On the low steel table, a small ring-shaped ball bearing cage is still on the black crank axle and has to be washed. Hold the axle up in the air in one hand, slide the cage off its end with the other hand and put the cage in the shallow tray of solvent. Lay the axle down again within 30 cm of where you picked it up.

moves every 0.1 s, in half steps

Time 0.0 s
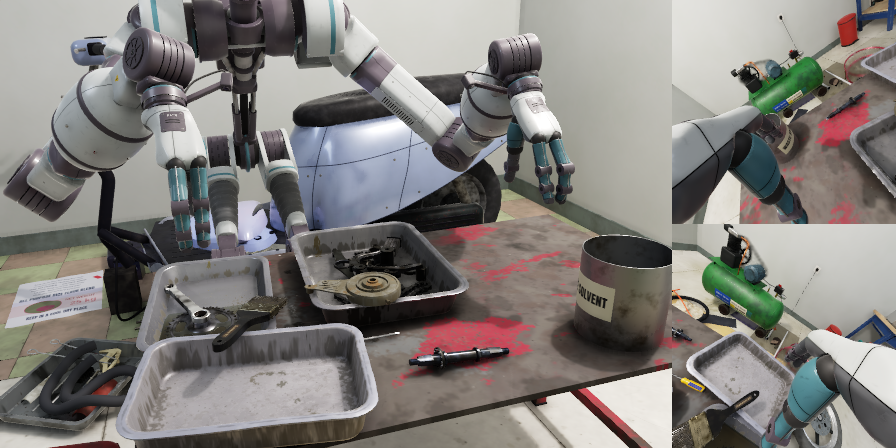C520 R446569444500600500525500403119t521486652i530630654m506630655e353573518 L590579504500600500475500597119t521514652i530370654m506370654e582586625

hold
Rt500503501i500497501m500496500 L495502491t500497501i500503501m500504500
Rt500507501i500493501m500493500 L484506478t500493501i500507501m500507500
Rt500510501i500490501m500490500 L472514462t500490501i500510501m500510500
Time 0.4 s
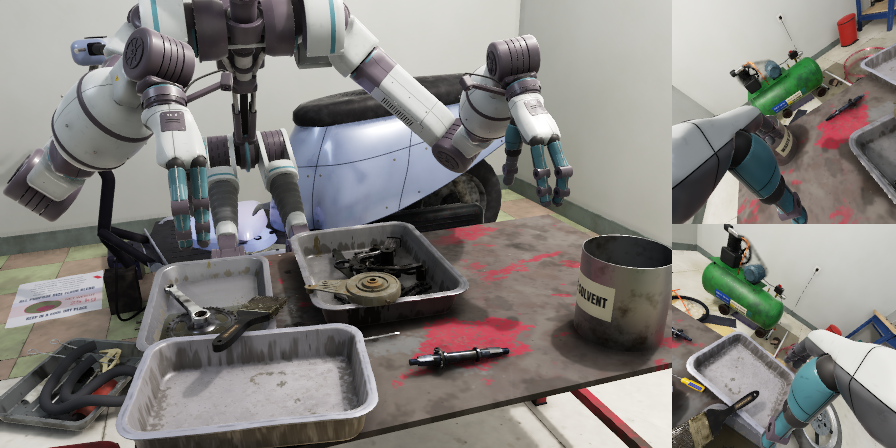C520 R446569444500600499525500403116t521489653i530626655m506627654e353573518 L588580502500600500475500597117t522511653i530374655m506373654e581587623

Rt500511500i500490500m500489500 L464520447t500489500i500510500m500511500
Rt500510500i500490500m500489500 L454524432t500490500i500510500m500511500
Rt500510500i500490500m500489500 L445528421t500490500i500510500m500511500
Rt500511500i500489500m500489500 L440530414t500489500i500511500m500511500
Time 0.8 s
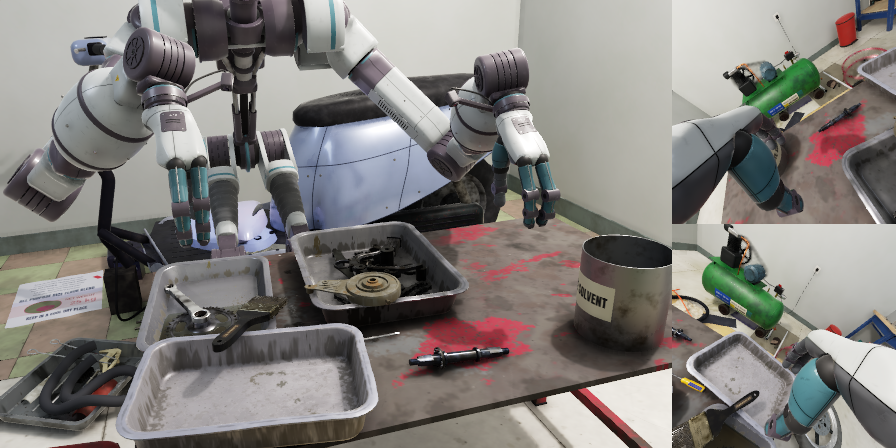C520 R446569444500600500525500403089t521503653i530612655m506613654e353573518 L579585489500600501475499597089t522497653i530388655m506387654e576589611

Rt500512500i500490500m500489500 L438532412t500489500i500510500m500511500
Rt500512500i500490500m500489500 L438532412t500488500i500510500m500511500
Rt500499500i500501500m500499500 L438534414t499500500i500499500m500501500
Rt500507500i500495500m500497500 L440536414498502500500t500493500i500505500m500502500
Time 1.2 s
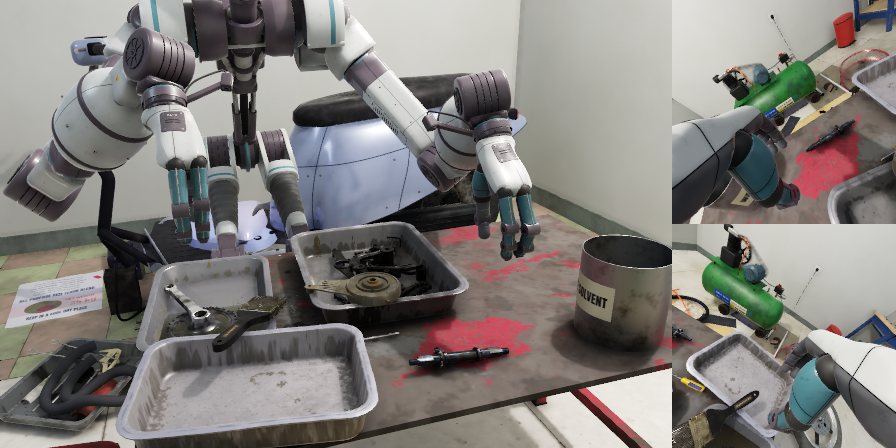C520 R446569444500600500525500403069t521513653i530603655m506602655e353573518 L564593467500600501475499597068t521486653i530397655m506398654e567591595

Rt500499500i500498500m500498500 L441540417t500501500i500502500m500502500
Rt500504500i500496500m500495500 L443546419t500496500i500504500m500505500
Rm500499500 L445550421t500501500m500501500
Rt501513499i500492499m500496499 L450548430t501488499i500508499m500503499
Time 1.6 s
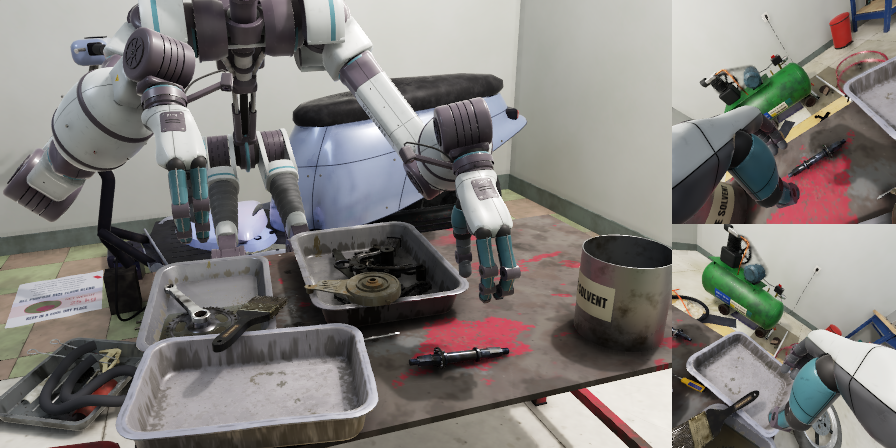C520 R446569444500600500525500403061t522517653i530599655m506599655e353573518 L552602450499600501476499597062t521484653i530401655m506401655e557591581

Rt500501500i500498500m500498500 L458546443t500499500i500502500m500502500
Rt500501500i500498500m500499500 L471536458t500499500i500501500m500501500
Rm500500501 L481526472t499502500m500501500
L490514485m500501500
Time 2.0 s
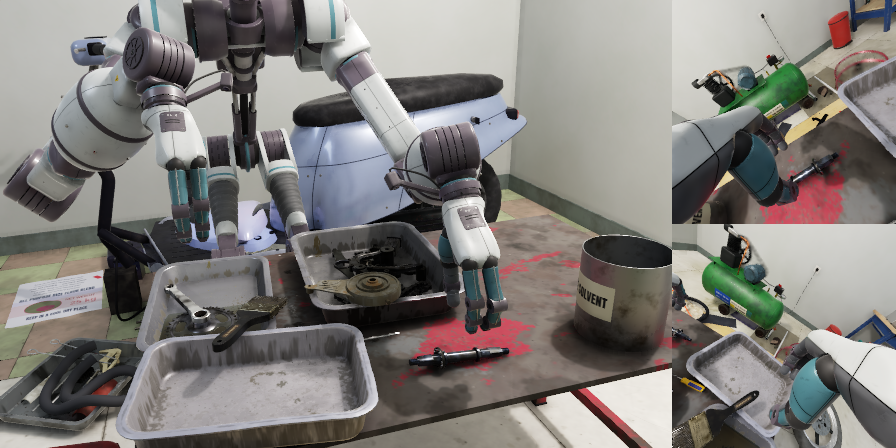C520 R446569444500600500525500403056t522520653i530596655m506597655e353573518 L546609442500600501476499597057t521480653i530404655m506403654e550591575

L495506493
hold
hold
L500502500i500501500
L500512502t500497500i500504500m500503500
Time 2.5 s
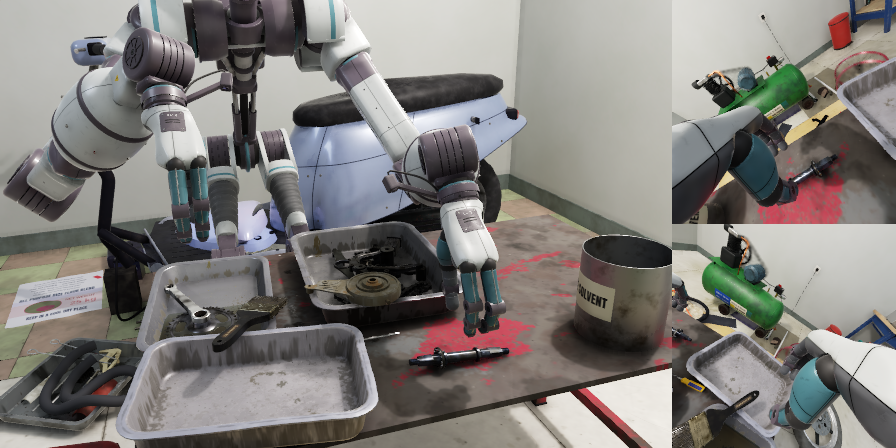C520 R446569444500600500525500403056t522520653i530596655m506597655e353573518 L545610441500600500476500597056t521480653i530404655m506404654e550592575

L500526502t500493500i500508500m500507500
L498542504t500490500i500510500m500510500
L498550504t500496500i500506500m500505500
L498548504t500497500i500505500m500505500
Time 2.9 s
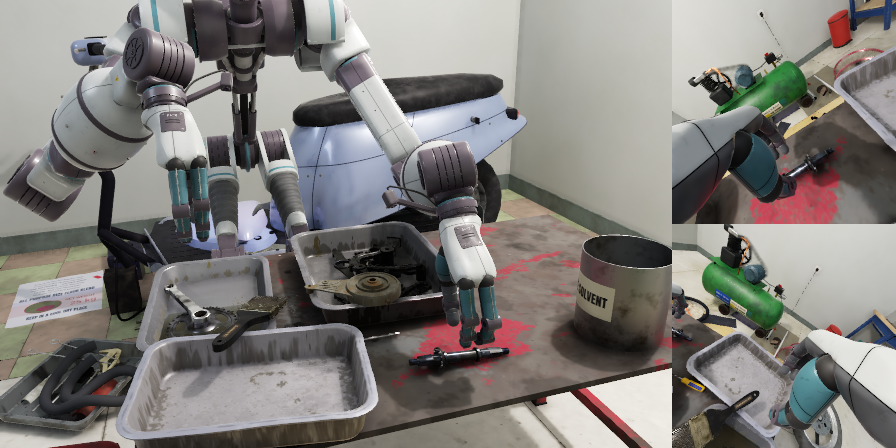C520 R446569444500600500525500403056t522520653i530596655m506597655e353573519 L545618442500600500476500597039t521472653i530413655m506413654e548594577

L500538502t500498500i500502500
L500532502t500497500
L500528502i500502500
L500524500t501493499i500506499m500502500
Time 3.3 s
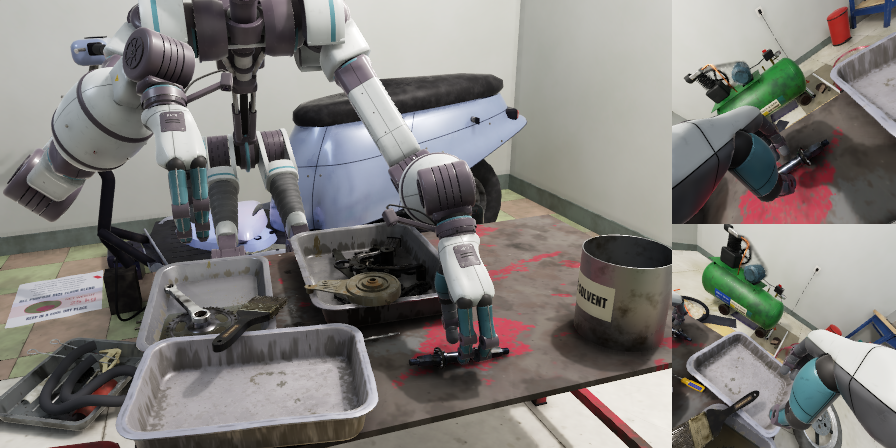C520 R446569444500600500525500403056t522520653i530596655m506597655e353573519 L545625442500600500476500597034t521470653i530415655m506415654e547596579

L500520500t500501500i500500499m499500500
L500512500t500500501i500498500
L500504500m500499500
hold
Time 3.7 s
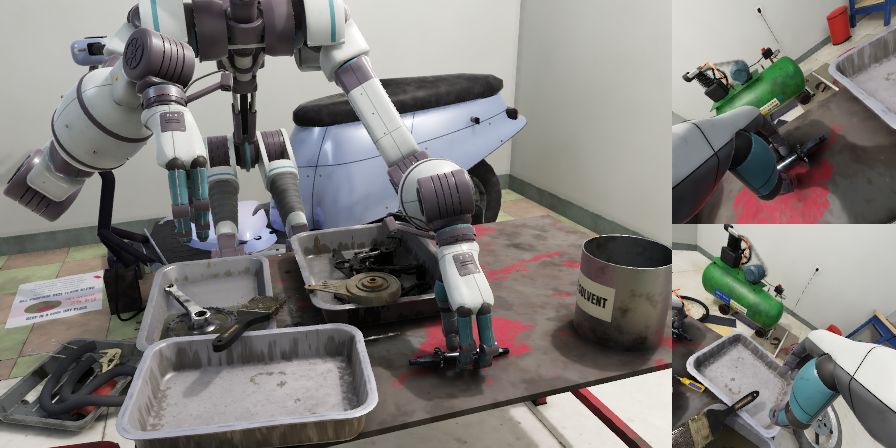C520 R446569444500600500525500403056t522520653i530596655m506597655e353573518 L545628442500600500476500597033t521469654i530415655m506415654e546597579

Lt500497499i500501500m500502500
Lt500494499i500505500m500505500
Lt500493499
Lt500496500i500505500m500505500
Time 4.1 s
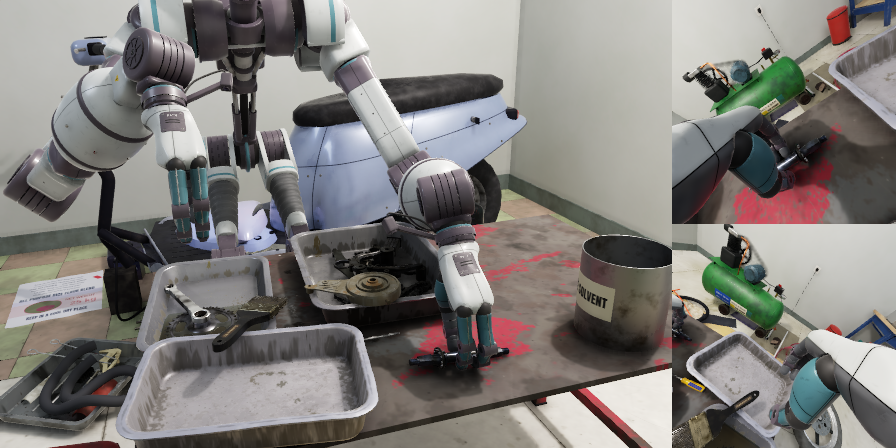C520 R446569444500600500525500403056t522520653i530596655m506597655e353573518 L545628442500600500476500597023t522463653i530420655m506420654e546597579

Lt500497500i500505500m500505500
Lt500498500i500505500m500505500
Lt500497500i500505500m500505500
Lt500497500i500505500m500505500
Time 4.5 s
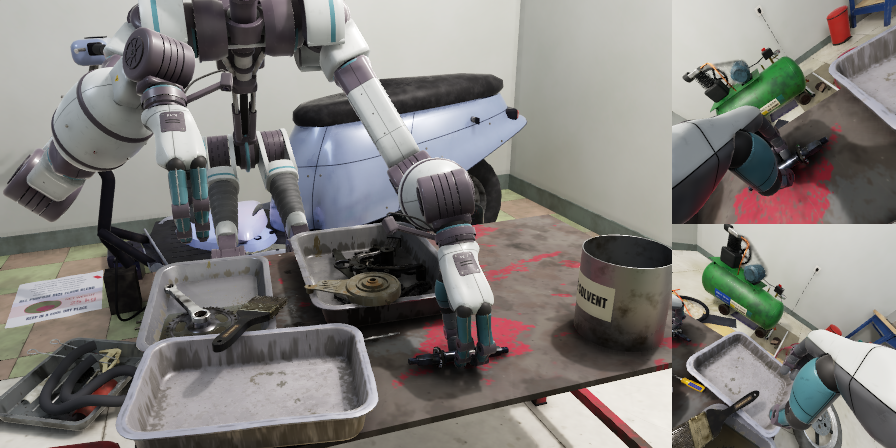C520 R446569444500600500525500403056t522520653i530596655m506597655e353573518 L545628442500600500476500597016t522461653i530425655m506425654e546597579

Lt500497500i500501500m500499500
Li500503499m500501499
Lt501491497i500507497m500503498
Lt501484495i500512496m501507498
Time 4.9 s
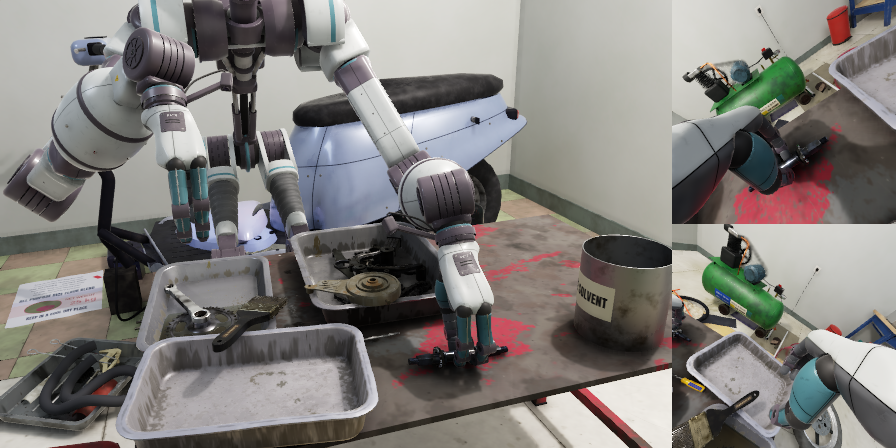C520 R446569444500600500525500403056t522520653i530596655m506597655e353573518 L545628442500600500476500597012t522459653i530427654m506426654e546597579

Lt501482494i500513496m501506498
Lt501482494m500506498
Li499513496
hold
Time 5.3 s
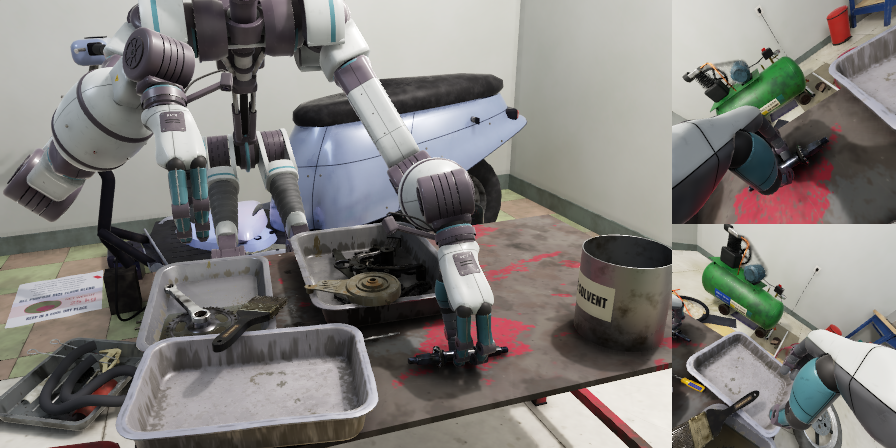C520 R446569444500600500525500403056t522520653i530596655m506597655e353573518 L545628442500600500476500597011t522458653i530427655m506427654e546597579

Lt502482494
hold
hold
hold
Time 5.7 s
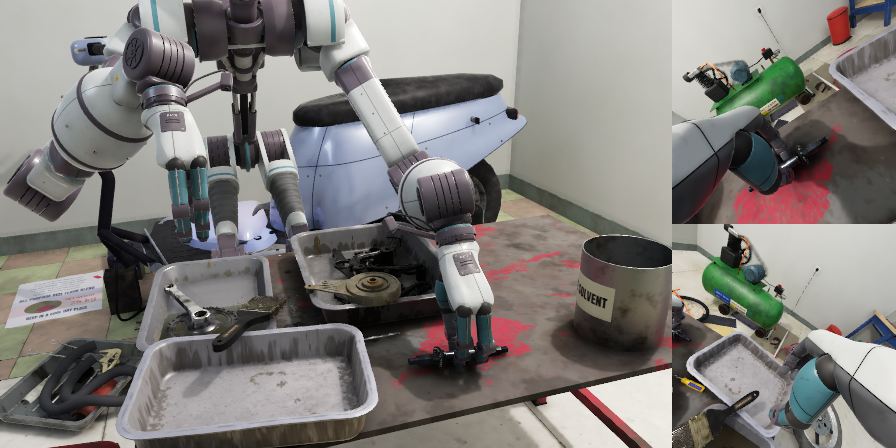C520 R446569444500600500525500403056t522520653i530596655m506597655e353573518 L545628442500600500476500597010t522458653i529427655m505427654e546597579

R512498503500500496500 L500486500
R524494505503502492500 L500470500
R537490508505504491500 L500448500
R549486512506504487500 L498432504500500504500
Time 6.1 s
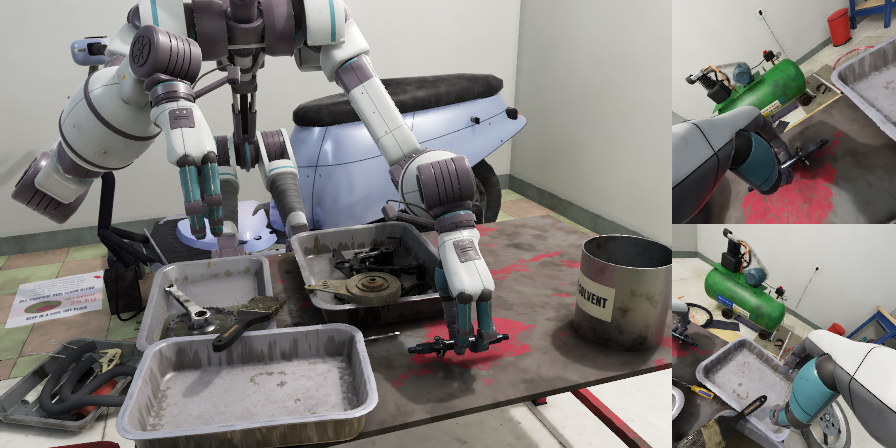C520 R453567446506600502524501403056t522520653i530596655m506597655e357574518 L545620442499600500476500597010t522458653i529428655m505427654e547596579

R561484515506504483500 L494416513497500512500
R570482518507506479500 L489412525495500522500
R576480521509508477500 L486422535493500527500
R580480522509506475500 L485434541492500533500
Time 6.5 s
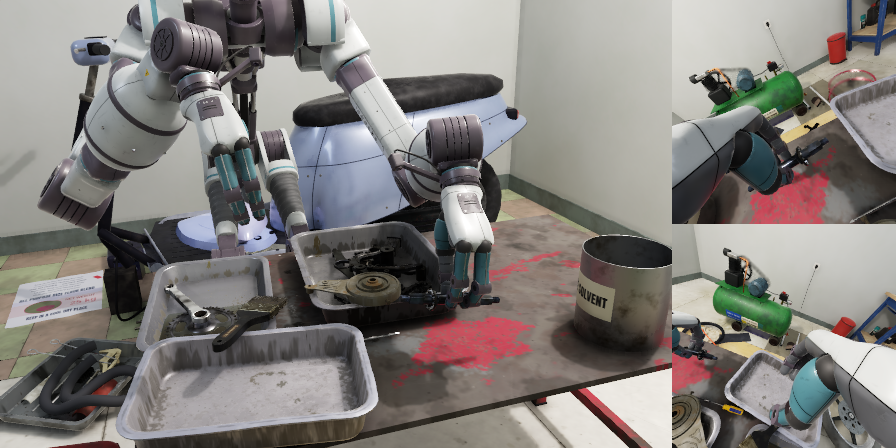C520 R466564449520598507520503402056t522520653i530596655m506597655e369578517 L542605447487599496475501597010t522458653i529428655m505427654e549595580

R582482520509506475500 L483446540494500536500
R580482520509508475500e560516503 L483454540494500536500
R580482520509508477500 L481458540492500535500
R582482522509506475500 L483458540492500535500
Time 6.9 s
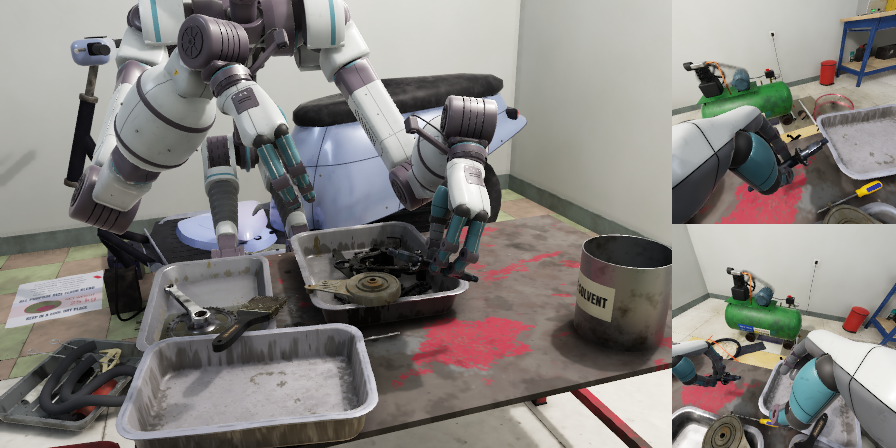C520 R485560454538592512516506401056t522520653i530596655m506597655e382582518 L537594455462592490475501597010t521458653i529428655m505427654e548600586

R582486522509506475500 L483458540492500533500
R580496520509508475500e554524519 L483462538494498534500
R576510519509508475500e524518515 L486468531495498528500
R566522518507506475500e506518517 L489474525495500524500
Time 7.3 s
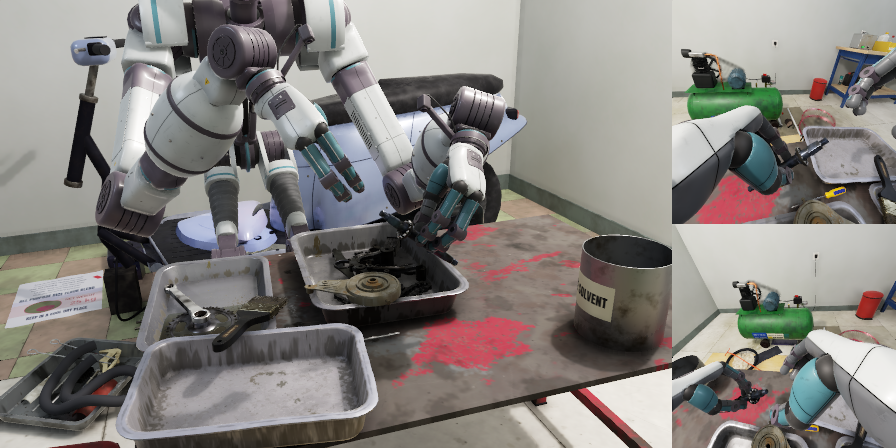C520 R505559459556581516512511401056t522520653i530596655m506597655e393586521 L533585463441579484474500597010t521458653i529428655m505427654e545605592

R551530514507506479500e494518517 L490480517496502518500
R539532511506506483500e486514512 L493488511499500512500
R525528507503504488500e489512511 L497494506
R515520506503502492500e496514514
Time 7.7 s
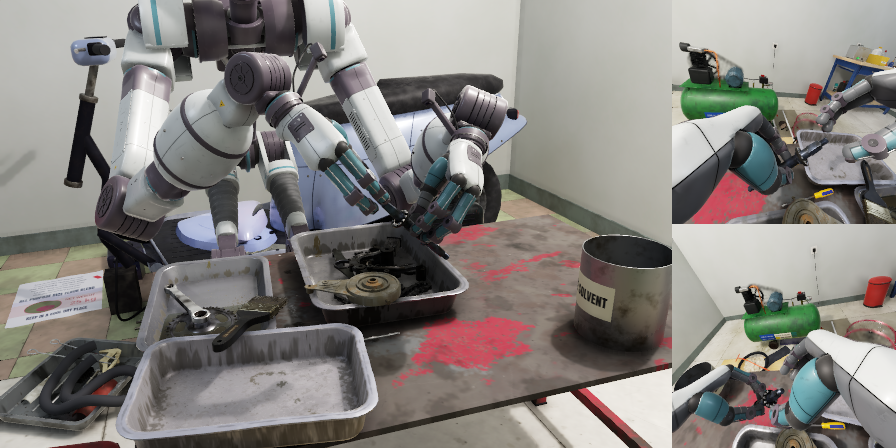C520 R513565461565574517510514401056t522520653i530596655m506597655e392589523 L531582466436575483474500597010t521458653i529428655m505427654e542606594

R508510503
R502502500500500498500 L502498500
hold
hold
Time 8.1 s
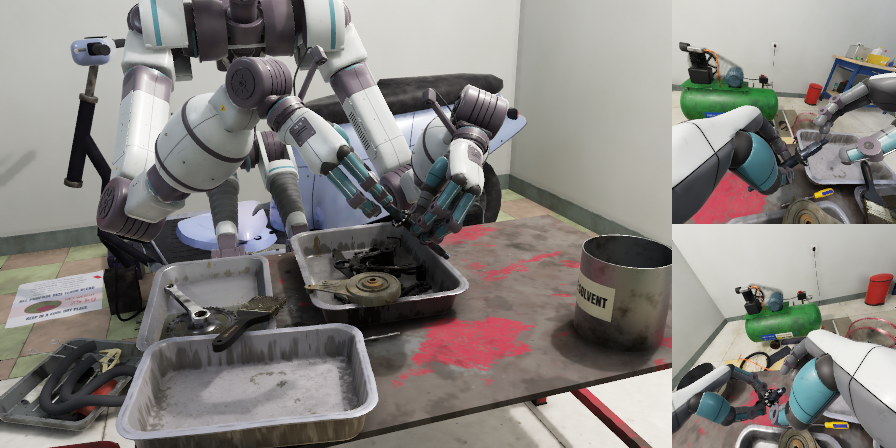C520 R514565461566573517510514402056t522520653i530596655m506597655e392590524 L532582466436575483474500597010t521458653i529428655m505427654e543606594

R508512503t500502500i500498500m500497500
R518526502t500505500i500495500m500494500
R526538503i500496499m500498499
R530540504498502498500t500501500i500499500m500498500e498504504
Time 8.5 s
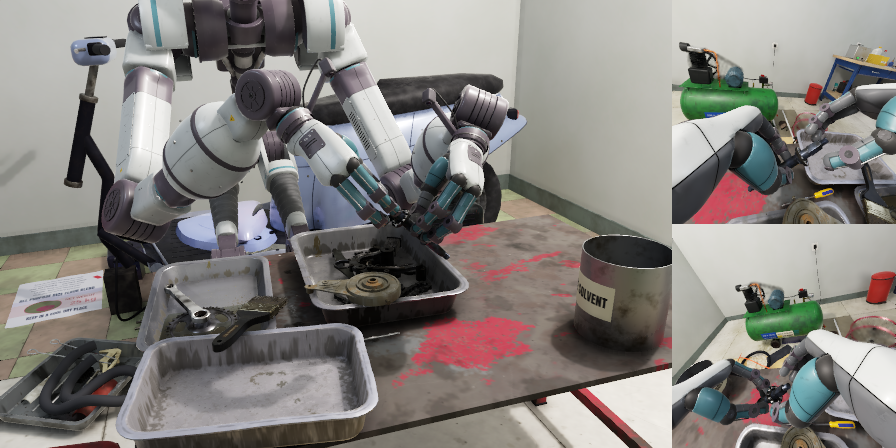C520 R518571462566573518510514402047t522524653i530591654m506593654e394591526 L532582466436575483474500597010t521458653i529428655m505427654e543606594

R526536505i500499500m500499500e483492492
R520526504t500506499i500495500m500496500e489494493
R518520504t500501500i500499500m500499500
R514518504t500504500i500498500m500498500
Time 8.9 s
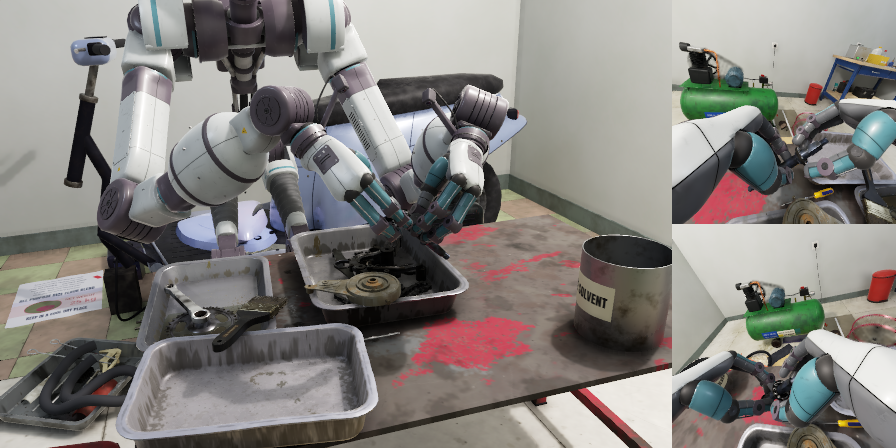C520 R523577463567572517510514401043t522526653i530589654m506590655e392591525 L532582466436575483474500597010t521458653i529428655m505427654e543606594

R508510501t499498500i500502500m500501500
hold
Rm500501500
Rt500501500i500498500m500498500
Rt500505500i500495500m500495500
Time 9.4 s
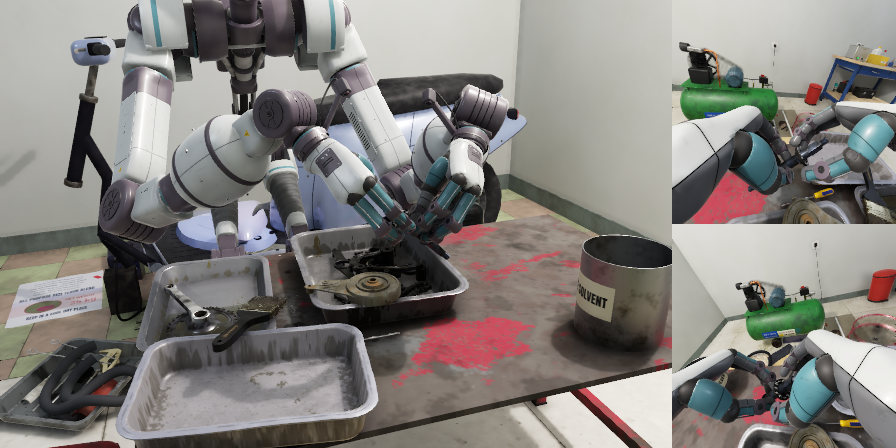C520 R523578463567572516510513401045t521525653i530590654m506591655e393591526 L532582466436575483474500597010t521458653i529428655m505427654e543606593

Rm500495500
Rt500504500i500495500m500495500
Rt500503500i500495500m500495500
Rt500503500i500495500m500495500
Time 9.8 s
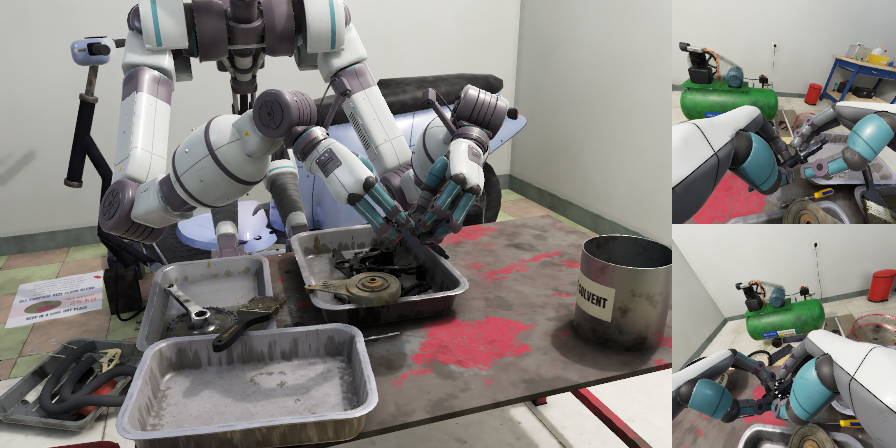C520 R523578463567572516510513401034t521530653i530584655m506584655e393591526 L532582466436575483474500597010t521458653i529428655m505427654e543606593

Rt500499500i500495500m500495500
Ri500501500m500495500
Ri500501500m500495500
Rm500494500
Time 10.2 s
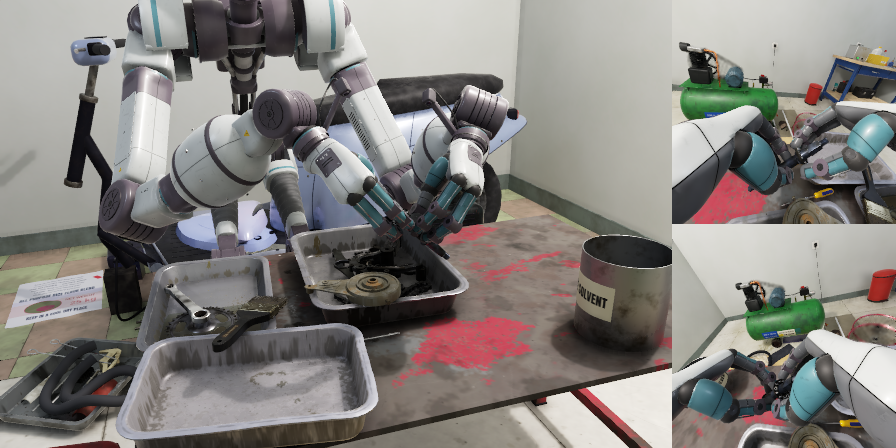C520 R523578463567572516510513401031t521529653i530583655m506578655e393591526 L532582466436575483474500597010t521458653i529428655m505427654e543606594

Rm500494500
Rt500504499i500497499m500499499
Rt501509499i500494499m500499499
Rt501510498i500494498m500500498
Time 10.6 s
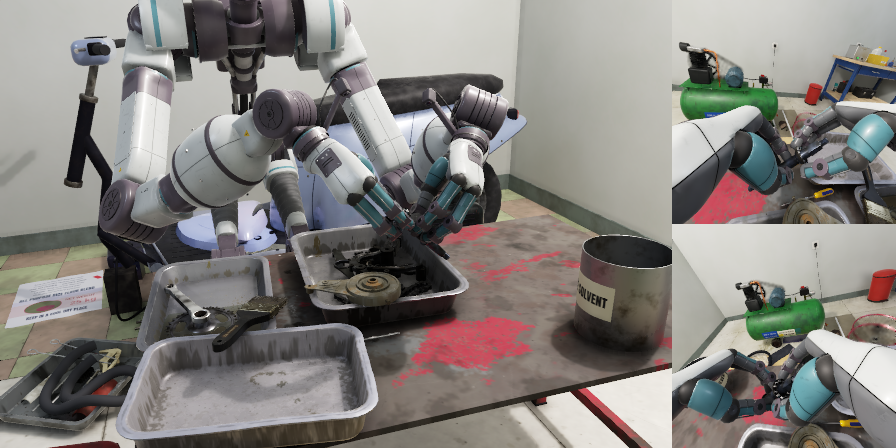C520 R523578463567572516510513401028t521530653i530582654m506575654e393591526 L532582466436575483474500597010t521458653i529428655m505427654e543606593

Rt501510498i500493498m500498498
Rt501511498i500492498m500497498
Rt501512498i500491498m500496499
hold
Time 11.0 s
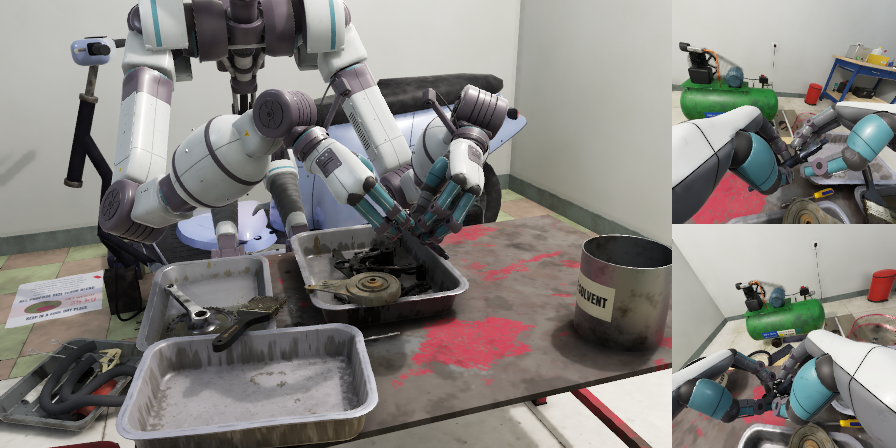C520 R523578463567572516510513401026t521532653i530582654m506575653e393591526 L532582466436575483474500597010t521458653i529428655m505427654e543606593

Rt501513497i499490498
R500498500500498500500
R498496500496496500500
R494492499492492497500
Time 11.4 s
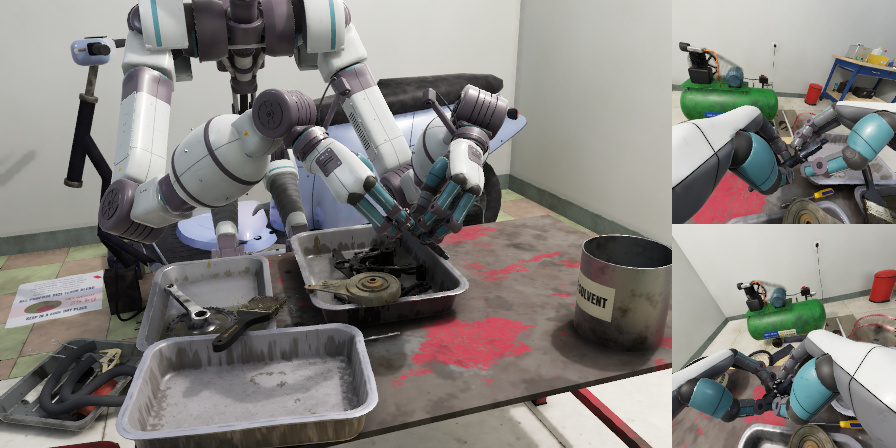C520 R523578463567572517511512401026t521532653i529581655m506574654e392591526 L532582466436575483474500597010t521458653i529428655m505427654e543606593

R490490499486484496500
R490490497480478496500
R492492497477476493500t502514497i500489497m500496499
R494494497477474491500t502516496i500488496
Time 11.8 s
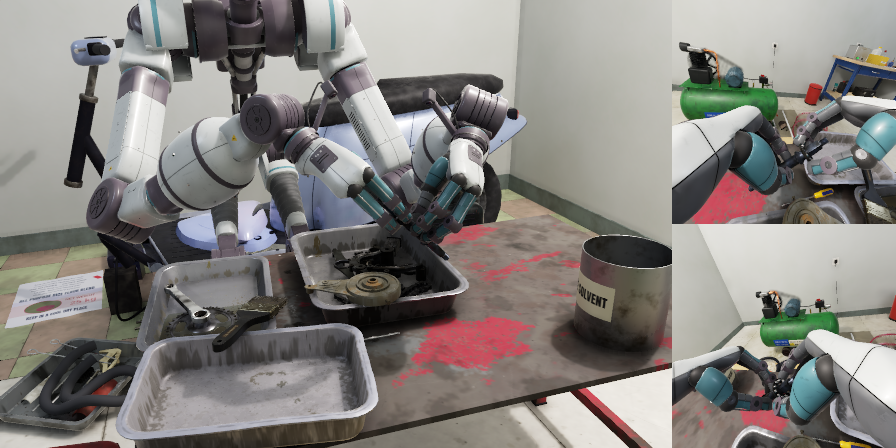C520 R521576462566573517526499403025t521532653i530581655m506575654e386590525 L532582466436575483474500597010t521458653i529428655m505427654e543606594

R494494497477474493500t502518496i500487496m500495498
R494494497475474493500i500486496
R496494500475472491500t502519495m501495498e461482491
R494494499477472491500
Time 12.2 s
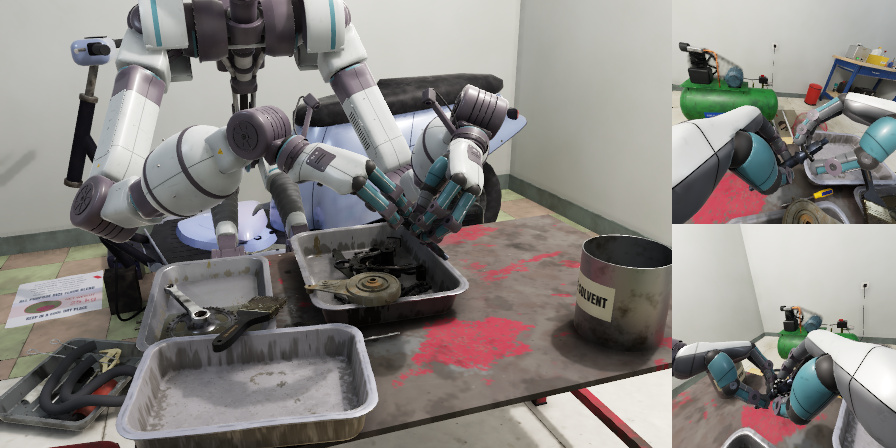C520 R521575462566573516542482411025t521532653i530581655m505574654e378588524 L532582466435574483474500597010t521458653i529428655m505427654e543606594

R494492497477474493500
R492492497477474493500 L502502500500500500500
R492490497479476491500 L502502500
R490490497481478494500
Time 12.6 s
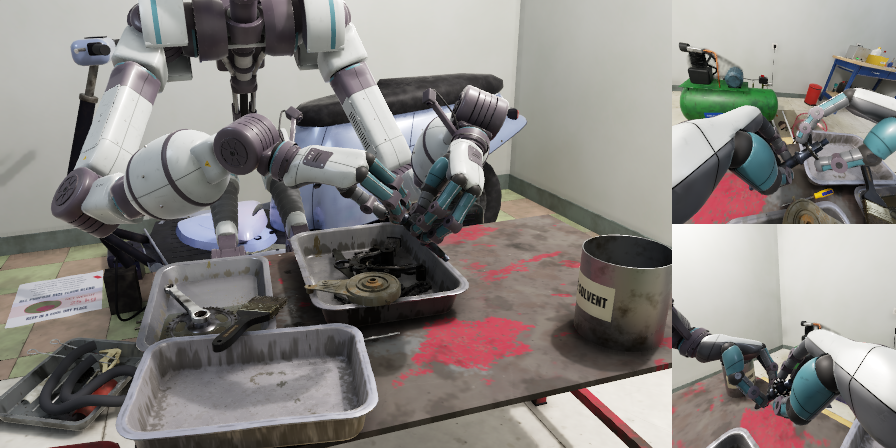C520 R520574462566573517557465425024t521533653i531581655m506574654e372583521 L532582466435574483474500597010t521458653i529428655m505427654e542606594

R490490499486484496500
R486484496492492497500
R482478496498496498500t502515496i499488496m500496498
R478474495t502512498i499490497m500497499
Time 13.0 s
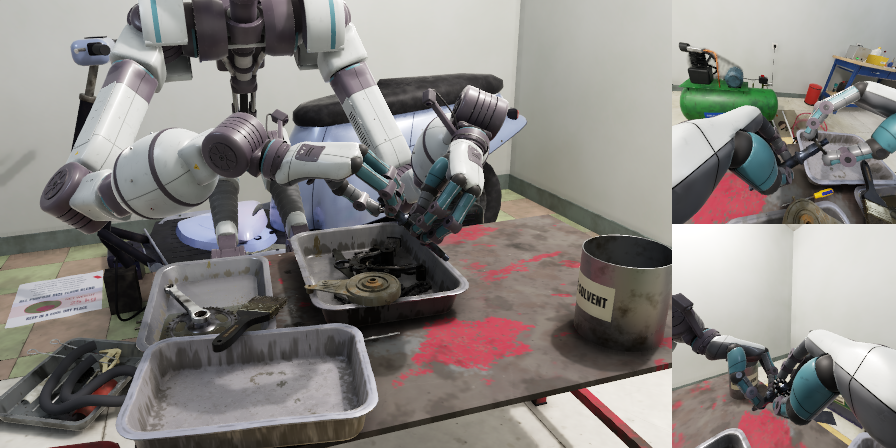C520 R517571461567573516562457435024t521533653i531581655m506574654e368580519 L532582466435574483474500597010t521458653i529428655m505427654e542606594

R475472493
R473472493m500498499
R474474495t502513497
R480480496
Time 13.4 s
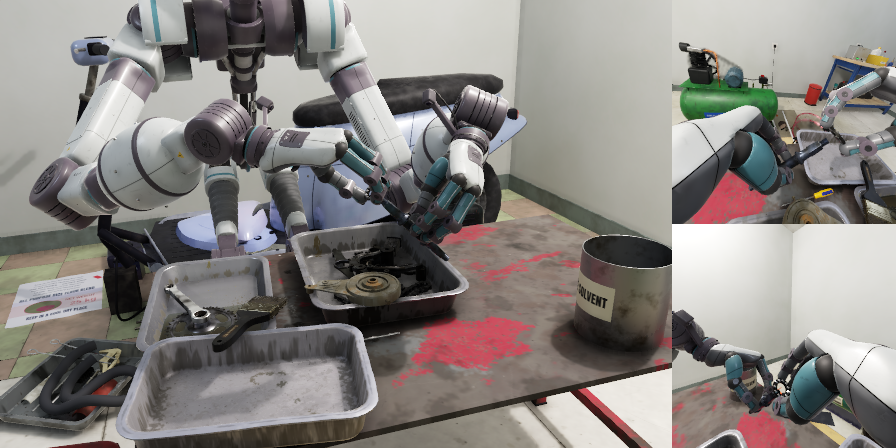C520 R512565460567572517563457435025t521532653i530581654m506574654e364578518 L532582466435574483474500597010t521458653i529428655m505427654e542606594

R490488497
hold
hold
R489504509500502504500e482496500 L500500498500500498500
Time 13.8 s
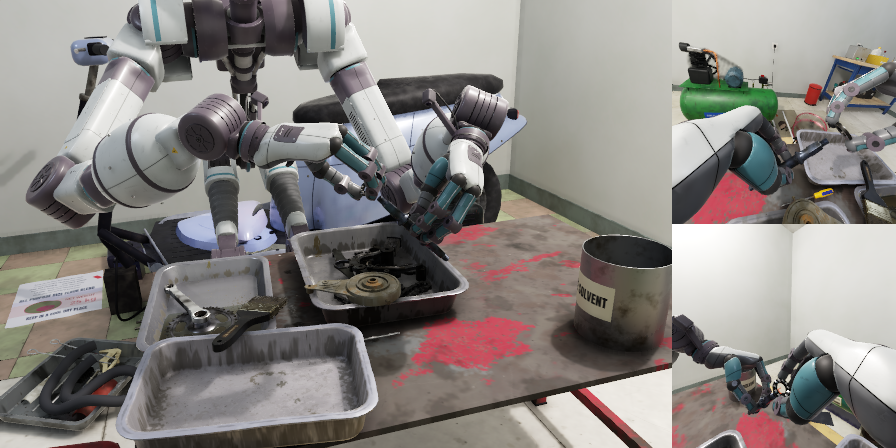C520 R510563459567572517563458435025t521532653i530581654m506574654e364577518 L532582466435574483474500597010t521458653i529428655m505427654e542606594

R474510517499504508500 L503502494501500494500
R460518528499506512500t502514496i499489497 L503502490501500492500
R449522536498506514500t503516496i499488497 L505502489503500490500
R438530545500508518500t503518495i499487496m501497499 L508506487503500488500
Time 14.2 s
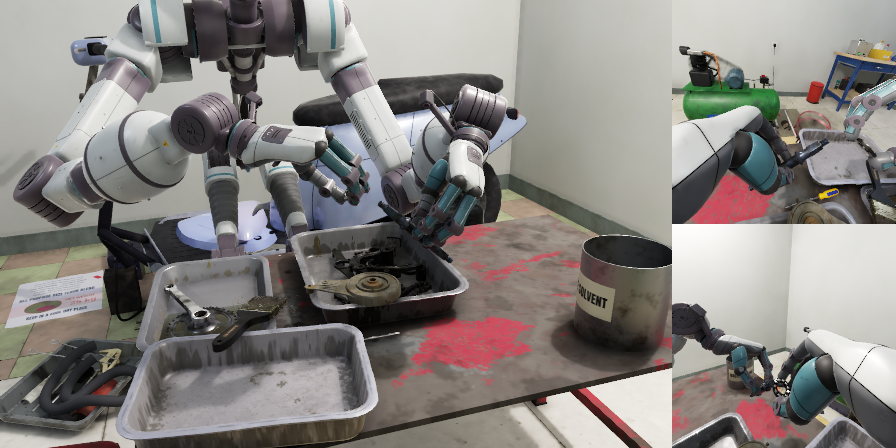C520 R504566464562577514563461433025t521532653i530581654m506574654e355577520 L532583464439577484474500597010t521458653i529428655m505427654e544605592

R428534550499510524500t503519495i499486496m501496499 L508510485504500486500
R425536556499512526500 L508512481504500482500
R423536555499512526500 L511510477504500480500
R423536555501510526500 L511512477505502478500
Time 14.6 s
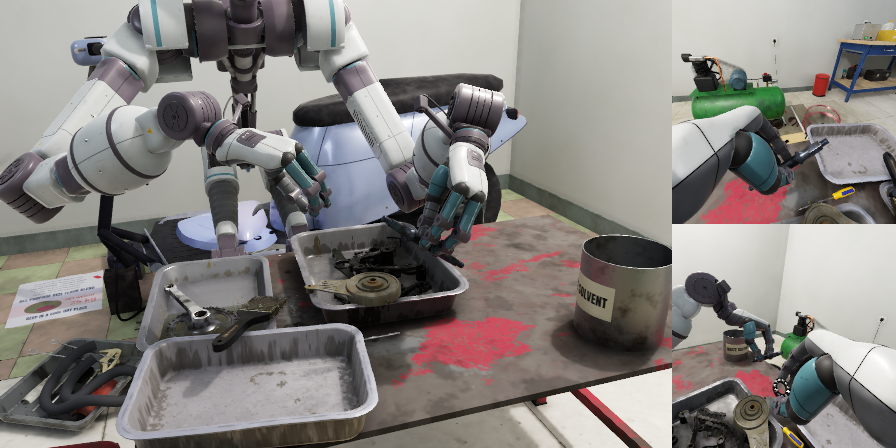C520 R488574474550586508563470428025t522533653i530582655m506574654e341576527 L535586460448584486474500597010t521458653i529428655m505427654e547602589

R423536555501510526500 L511514475505500478500
R425538556499510526500 L511514475505500478500
R423538555499510526500 L509514475505500478500
R423538555501512526500 L511512475505500478500
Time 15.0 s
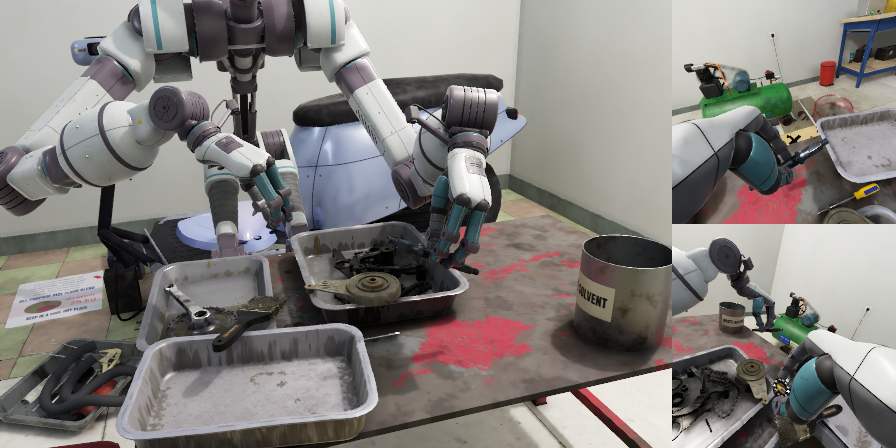C520 R471582486535594504561481423025t522533653i529582655m506574654e328573534 L538590455462592490475500597010t521458653i529428655m505427654e550598584

R425538556501512526500e451478526 L511516475507500479500
R425540556501510526500e453476527 L511516475505500478500
R423540553501510526500e455480527 L511520477505500478500
R425542554501512526500e460484528 L511524477505500478500
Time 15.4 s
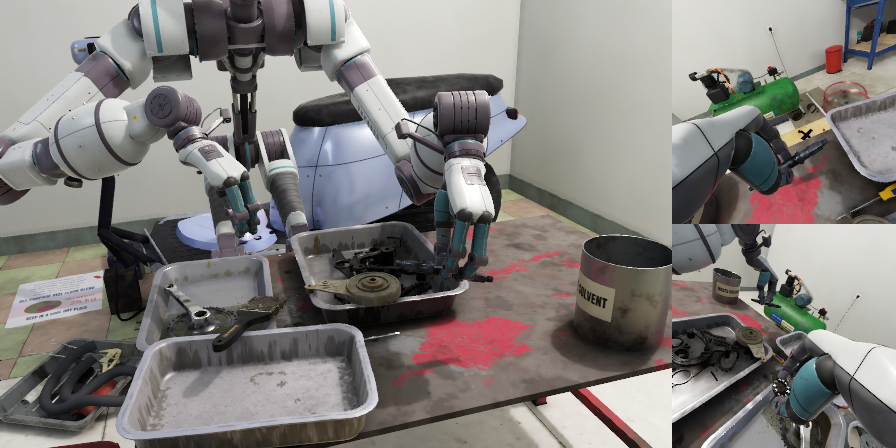C520 R453591498517598501556491418025t522533653i529582655m506574654e317569541 L541594450477597494475500597010t521458653i529428655m505427654e551594579

R430548550499512524500t501518496i500485496m500497499e464488530 L511530475505500478500
R445568540500508520500e472500535 L509536475504502480500
R460584528500504514500e479510538 L509544477504502480500
R480586514501502508500t501516496i499487496m500498499e490516531 L508550481504500482500
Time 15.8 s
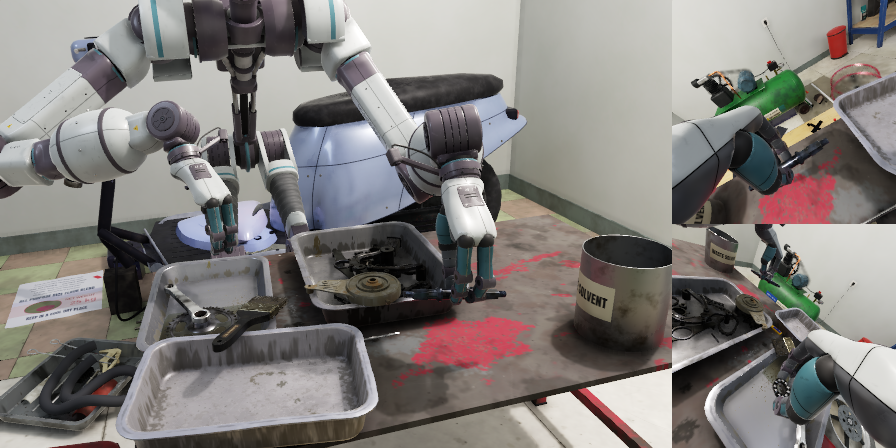C520 R438606507502600500550499414025t521533653i530581655m506574654e310569549 L544603444494600499476500597010t521458653i529428655m505427654e551591576

R493580505502502504500t502512497i499489497e497520526 L506550487501500488500
R500564502e502518518 L503544492501500494500
R500548502t502514497 L500538496
R500536500t502513497m500499500 L498532500500500498500t503482494i500513495m501507497
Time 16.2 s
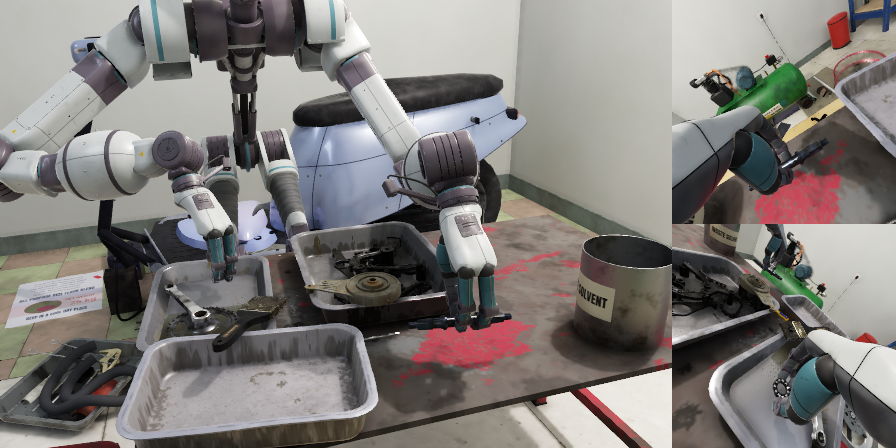C520 R437620508500600501550501413025t521532653i530581655m506574654e310572553 L545613442499600500476499597010t521458653i529428655m505427654e550593576

R500528500 L500526500
R500522500 L500518500
R500520502 L500512502
R500512502 L498504502498500500500
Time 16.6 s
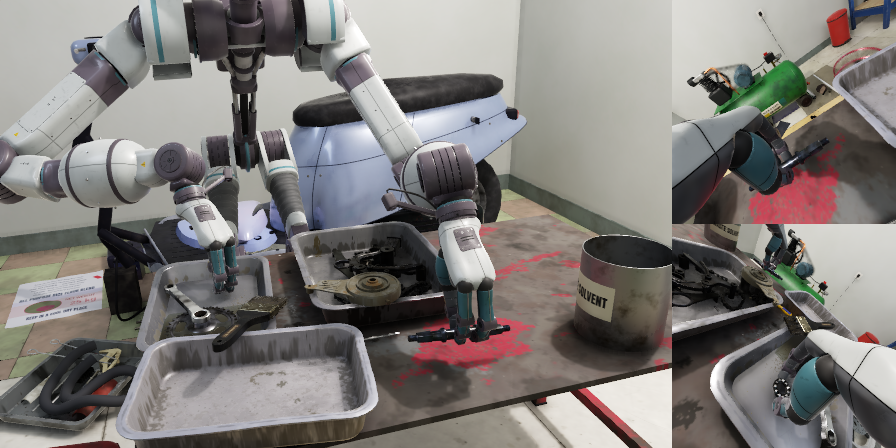C520 R437625508500600500550500413025t521532653i530581655m506574654e310574555 L545618442500600501476499597010t522458653i530428655m506428654e549594577

R500504500
hold
R500500500
Rt501510498i500492498 L500500500
Rt500503500i500497500m500499500 L500504500
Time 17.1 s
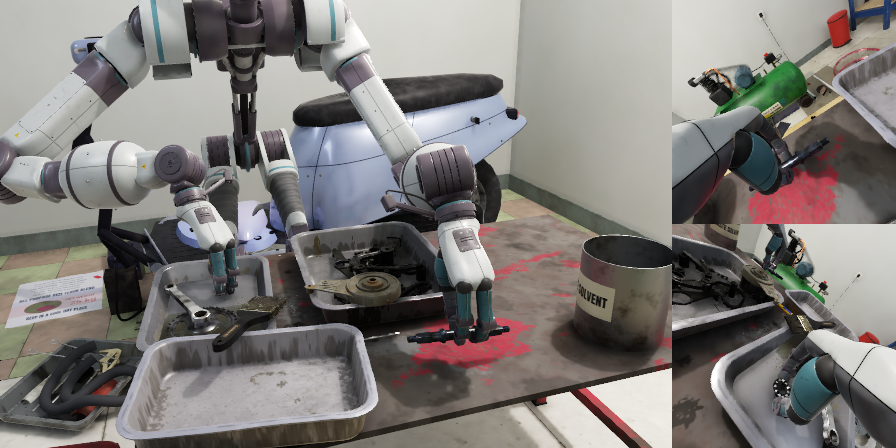C520 R437626508500600500550500413025t521532653i530581655m506574654e310574555 L545618442500600500476500597010t522458653i530428655m506428654e549594578

Rt500499500i500501500m500501500 L500510500
L500516500
Rt500499500m500502500 L500520500
Ri500501500 L500520500
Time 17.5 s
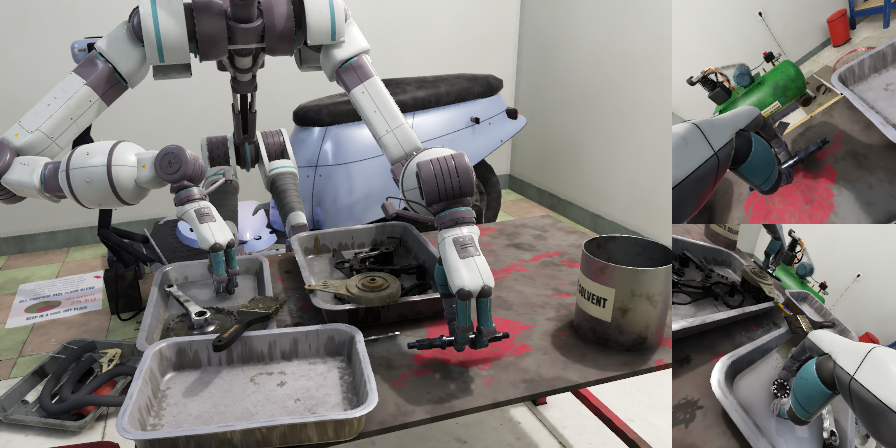C520 R437626508500600500550500413029t521530653i530583655m505576655e310574555 L545621442500600500476500597010t522458653i530428655m506428654e548595578

R500498500t500497500i500503500m500503500 L500518500
R500488500t501494500i500507500m500508500 L500514500
R500474500t501493500i500507500m500513500 L500510502
R500456500t501496500i500504500m500511500 L502506500
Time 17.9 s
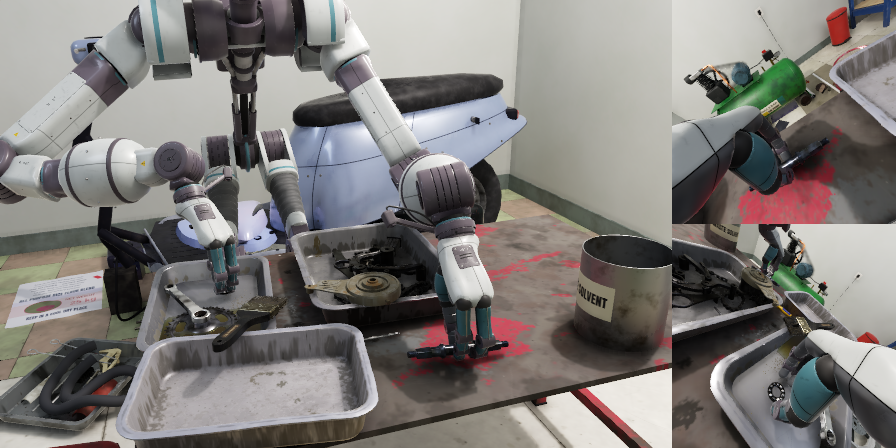C520 R437623508500600500550500413041t521525653i530589655m505583655e310574555 L545625442500600500476500597010t522458653i530428655m506428654e548596579

R498444500t500500499 L502506500
R498434500t500502500e499478476 L500506500
R500428502e501476472 L500508500
R500432500e503480474 L500506500
